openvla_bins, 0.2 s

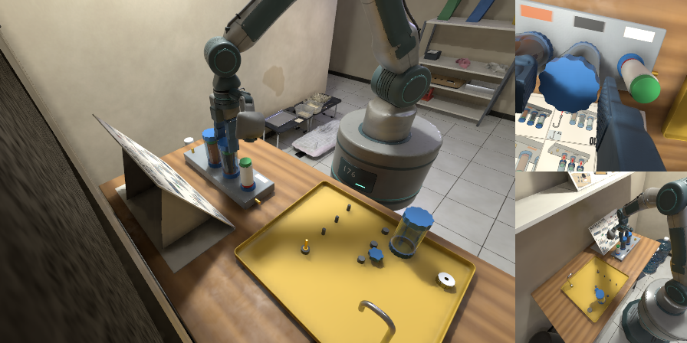R -72 -71 732, 4 77 64, 59 50 -64, 63. Base. Camera 569, -4 -77 -64

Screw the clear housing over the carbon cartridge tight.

134 122 135 124 59 71 178 128 128 128
